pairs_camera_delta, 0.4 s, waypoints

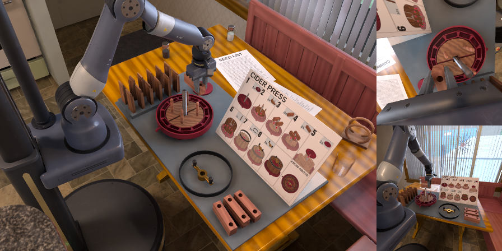R 50 -151 1409, 0 68 73, -82 42 -39, 27. Base. Camera 1862, 0 -68 -73

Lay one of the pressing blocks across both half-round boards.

position x=-9 y=+34 z=-13 rotation rx=+0.1 ry=+1.2 rz=+1.3 grip=-10 | base forward=+0 left=+0 turn_left=+0.0
